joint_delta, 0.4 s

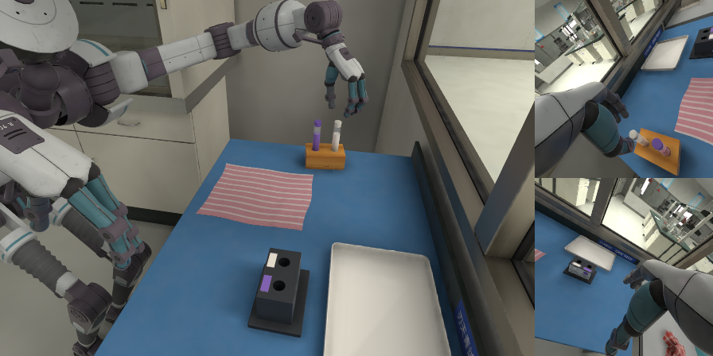R joints 144 75 -70 129 86 -93 53, 582 -313 1107, 0 0 -100, 100 0 0, 119, tips 21 -14 152, 34 130 154, 9 130 155. L joints 135 69 -81 94 96 -70 -3, 790 420 1016, 0 0 -100, -87 48 0, 44, tips 21 -26 153, 34 -90 155, 9 -90 154. Torso joints 269. Base. Camera 913 -522 1411, -29 77 -57, 94 35 0

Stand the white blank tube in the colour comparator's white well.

R501499501500501499500500t500500500i500500500m499500500 L497490495465573490365501t500500500i500500500m500500500 B500500500
